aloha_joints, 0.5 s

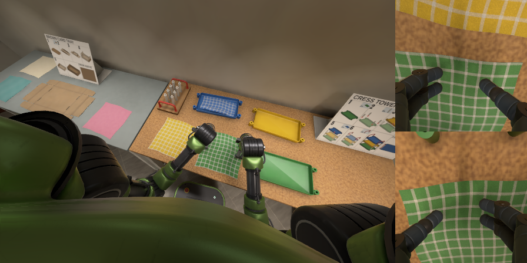R joints -15 -17 133 -13 -79 -162, 392 -161 55, -1 0 -100, -100 8 1, 49, tips 0 -33 145, 12 32 147, -12 32 146. L joints -35 -6 124 -19 -83 -153, 408 32 54, -1 0 -100, 100 -8 -1, 49, tips 0 33 146, 12 -32 147, -12 -33 147. Torso joints 638. Base. Camera 94 14 775, 45 10 -89, 22 -97 0
[-0.617, -0.111, 2.163, -0.334, -1.443, -2.668, 0.39, 0.000, 0.033, 0.146, 0.012, -0.032, 0.147, -0.012, -0.033, 0.147, -0.264, -0.292, 2.324, -0.220, -1.378, -2.831, 0.39, 0.000, -0.033, 0.145, 0.012, 0.032, 0.147, -0.012, 0.032, 0.146, 0.638, 0.000, 0.000, 0.000]

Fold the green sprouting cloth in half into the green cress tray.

[-0.624, -0.139, 2.124, -0.338, -1.382, -2.643, 0.39, 0.000, 0.033, 0.146, 0.012, -0.033, 0.147, -0.012, -0.033, 0.147, -0.266, -0.325, 2.284, -0.225, -1.307, -2.813, 0.39, 0.000, -0.034, 0.145, 0.012, 0.032, 0.146, -0.012, 0.032, 0.146, 0.638, 0.000, 0.000, 0.000]
